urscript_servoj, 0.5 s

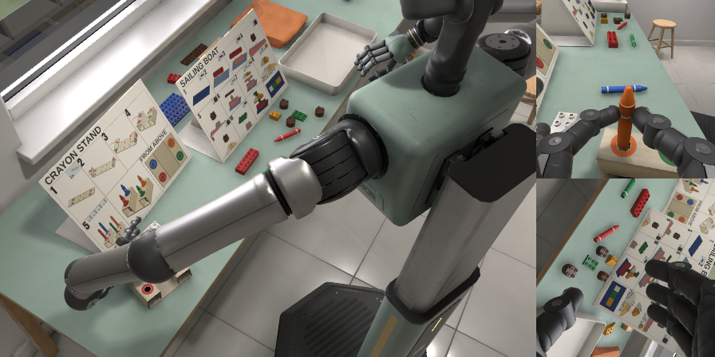R joints 78 91 -101 117 -29 22 45, 458 -301 263, 34 69 -64, 14 64 75, 56, tips 0 -48 145, 23 26 146, 0 26 147, -23 27 147. L joints 34 67 -83 49 -34 85 97, 394 461 110, 24 -92 -29, -97 -25 0, 8, tips 0 14 145, 23 -77 145, 0 -12 147, -23 -78 145. Torso joints 825. Base. Camera -328 697 1336, 47 -39 -79, -60 -80 3
servoj([1.3533, 1.5941, -1.7635, 2.0395, -0.5139, 0.3802, 0.7817]) # right
rq_move(141) # right
set_thumb([0.000, -0.048, 0.145]) # right
set_index([0.023, 0.026, 0.146]) # right
set_middle([0.000, 0.026, 0.147]) # right
set_ring([-0.023, 0.027, 0.147]) # right
servoj([0.5995, 1.1613, -1.4531, 0.8481, -0.6001, 1.4798, 1.6948]) # left
rq_move(238) # left
set_thumb([0.000, 0.014, 0.145]) # left
set_index([0.023, -0.077, 0.145]) # left
set_middle([0.000, -0.012, 0.147]) # left
set_ring([-0.023, -0.078, 0.145]) # left
set_torso([0.825])
set_base([0.000, 0.000, 0.0000])

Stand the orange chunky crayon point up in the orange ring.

rq_move(142) # right
set_ring([-0.023, 0.026, 0.147]) # right
servoj([0.5908, 1.0353, -1.5192, 0.6543, -0.5168, 1.5608, 1.7169]) # left
rq_move(255) # left
set_thumb([0.000, 0.008, 0.142]) # left
set_index([0.023, -0.078, 0.145]) # left
set_middle([0.000, -0.002, 0.142]) # left
set_base([0.000, 0.000, -0.0002])
